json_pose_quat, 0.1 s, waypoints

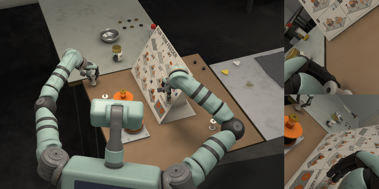R 615 -130 168, 0 1 -100, 92 40 0, 41, tips 13 12 104, 17 66 106, 3 66 105. L 797 252 47, 0 0 -100, -80 61 0, 12, tips 12 -26 104, 18 -50 105, 3 -51 105. Base. Camera -739 -252 1428, 72 12 -68, 17 -99 0
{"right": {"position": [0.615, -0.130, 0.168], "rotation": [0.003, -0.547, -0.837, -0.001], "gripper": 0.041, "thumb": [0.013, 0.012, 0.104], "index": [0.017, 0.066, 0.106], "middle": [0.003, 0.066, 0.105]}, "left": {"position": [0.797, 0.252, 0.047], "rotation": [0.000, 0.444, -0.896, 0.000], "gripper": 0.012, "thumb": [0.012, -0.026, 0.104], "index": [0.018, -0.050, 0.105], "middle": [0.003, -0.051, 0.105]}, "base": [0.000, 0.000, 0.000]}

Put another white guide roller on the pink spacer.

{"right": {"position": [0.614, -0.131, 0.169], "thumb": [0.013, 0.011, 0.104], "index": [0.018, 0.066, 0.106], "middle": [0.003, 0.065, 0.105]}, "left": {"position": [0.759, 0.236, 0.097], "gripper": 0.000, "thumb": [0.014, -0.038, 0.100], "index": [0.017, -0.042, 0.102], "middle": [0.004, -0.047, 0.103]}, "base": [0.000, 0.000, -0.001]}
